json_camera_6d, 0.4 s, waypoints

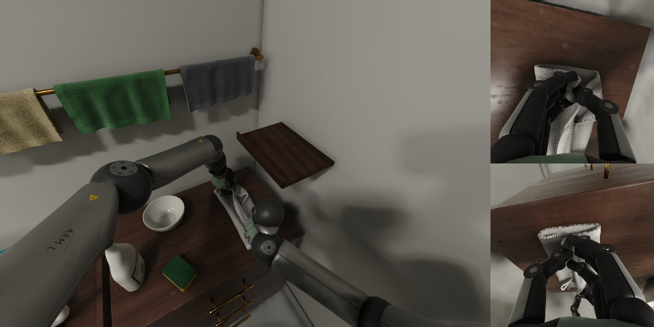R 39 249 716, -9 51 85, -91 30 -27, 2, tips 0 -9 145, 23 0 145, 0 10 148, -23 -4 144. L -75 109 874, 12 52 84, 85 -49 18, 1, tips 0 8 146, 23 -1 145, 0 -10 148, -23 -1 145. Base. Head -8 42. Camera 707, 0 -74 -67
{"right": {"position": [0.039, 0.249, 0.716], "rotation": [0.396, 0.805, -0.442, -0.914, 0.299, -0.274], "gripper": 0.002, "thumb": [0.000, -0.009, 0.145], "index": [0.023, 0.000, 0.145], "middle": [0.000, 0.010, 0.148], "ring": [-0.023, -0.004, 0.144]}, "left": {"position": [-0.075, 0.109, 0.874], "rotation": [-0.507, -0.698, 0.506, 0.853, -0.489, 0.181], "gripper": 0.001, "thumb": [0.000, 0.008, 0.146], "index": [0.023, -0.001, 0.145], "middle": [0.000, -0.010, 0.148], "ring": [-0.023, -0.001, 0.145]}, "base": [0.000, 0.000, 0.000], "head": [-0.140, 0.732]}

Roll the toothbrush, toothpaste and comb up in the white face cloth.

{"right": {"position": [0.039, 0.249, 0.716], "rotation": [0.396, 0.805, -0.442, -0.914, 0.299, -0.273], "gripper": 0.000, "thumb": [0.000, 0.001, 0.140], "index": [0.023, 0.000, 0.144], "middle": [0.000, 0.000, 0.144], "ring": [-0.023, -0.004, 0.144]}, "left": {"position": [-0.076, 0.109, 0.875], "rotation": [-0.507, -0.698, 0.505, 0.853, -0.489, 0.181], "gripper": 0.000, "thumb": [0.000, -0.002, 0.141], "index": [0.023, -0.001, 0.145], "middle": [0.000, -0.001, 0.145], "ring": [-0.023, 0.000, 0.145]}, "base": [0.000, 0.000, 0.000], "head": [-0.139, 0.732]}
